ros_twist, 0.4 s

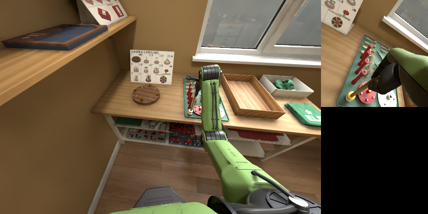R 620 -278 212, 0 0 -100, 92 -40 0, 0, tips 15 36 125, 16 59 126, 7 44 66, -10 41 59. Base. Camera 129 -8 642, 68 -6 -73, -9 -100 0

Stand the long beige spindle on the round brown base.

twist: {linear: {x: 0.028, y: 0.034, z: 0.108}, angular: {x: 0.00, y: 0.00, z: 0.15}}
gripper: {position: 0.000}
thumb: {thumb_x: 0.000, thumb_y: 0.000, thumb_z: 0.000}
index: {index_x: 0.000, index_y: 0.000, index_z: 0.000}
middle: {middle_x: 0.000, middle_y: 0.003, middle_z: -0.003}
ring: {ring_x: 0.000, ring_y: 0.001, ring_z: -0.002}
cmd_vel: {linear: {x: 0.000, y: 0.000}, angular: {z: 0.000}}
